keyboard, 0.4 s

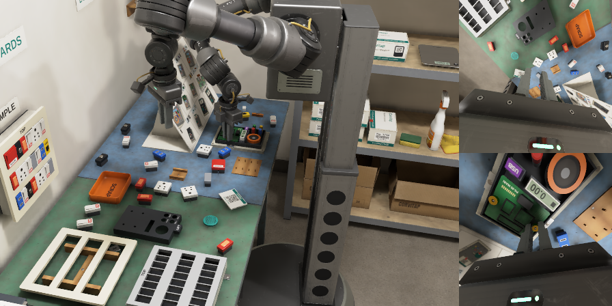R 9 1005 1582, 0 100 0, 61 0 -79, 12. L -161 721 1205, 0 100 0, -54 0 84, 20. Base. Camera 1045, 1 56 83, 100 -2 0

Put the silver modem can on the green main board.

R> d1 r1 z15
